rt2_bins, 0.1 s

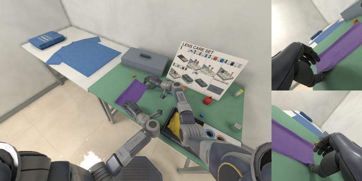R 660 -90 870, 36 46 -81, 50 64 58, 31, tips 15 24 124, 21 70 125, 4 70 125, -12 71 121, -28 73 109. L 457 36 871, 45 37 -81, -63 -51 -58, 31, tips 15 -24 125, 21 -70 125, 4 -70 125, -13 -71 122, -28 -73 110. Base. Head 0 52. Camera 109 -1 1498, 62 0 -78, 0 -100 0

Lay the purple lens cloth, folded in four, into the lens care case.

0 128 128 128 128 128 128 146 128 128 128 128 128 128 128 128 128 128 128 128 128 128 128 128 128 128 128 128 128 144 128 128 128 128 128 128 128 128 128 128 128 128 128 128 128 128 128 128 128 128
